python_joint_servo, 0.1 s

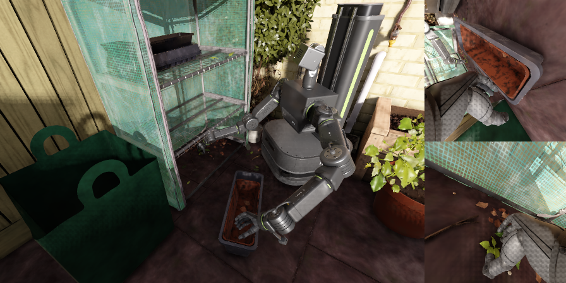R joints 40 -1 -4 41 -34 -64 85, 646 -258 18, 14 6 -99, 39 -92 0, 31, tips 13 9 91, 13 69 92, 5 37 63, -9 34 55, -18 32 50. L joints 91 70 -123 56 -17 52 3, 560 528 195, 80 7 -59, 20 91 37, 46, tips 13 -10 104, 18 -69 105, 3 -69 105, -10 -69 102, -24 -70 92. Torso joints 23. Camera 714 973 962, -11 -81 -57, -99 16 -4
right.servo_j([0.696, -0.018, -0.076, 0.718, -0.586, -1.117, 1.488])
right.gripper.move(0.031)
right.move_thumb(0.013, 0.009, 0.091)
right.move_index(0.013, 0.069, 0.092)
right.move_middle(0.005, 0.037, 0.063)
right.move_ring(-0.009, 0.034, 0.055)
right.move_little(-0.018, 0.032, 0.050)
left.servo_j([1.582, 1.215, -2.149, 0.981, -0.295, 0.901, 0.049])
left.gripper.move(0.046)
left.move_thumb(0.013, -0.010, 0.104)
left.move_index(0.018, -0.069, 0.105)
left.move_middle(0.003, -0.069, 0.105)
left.move_ring(-0.010, -0.069, 0.102)
left.move_little(-0.024, -0.070, 0.092)
torso.move(0.023)

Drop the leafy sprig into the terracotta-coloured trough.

right.servo_j([0.699, -0.023, -0.074, 0.703, -0.601, -1.110, 1.536])
right.gripper.move(0.027)
right.move_thumb(0.013, 0.013, 0.091)
right.move_index(0.013, 0.065, 0.091)
right.move_middle(0.005, 0.037, 0.061)
right.move_ring(-0.009, 0.034, 0.054)
left.move_index(0.018, -0.069, 0.106)
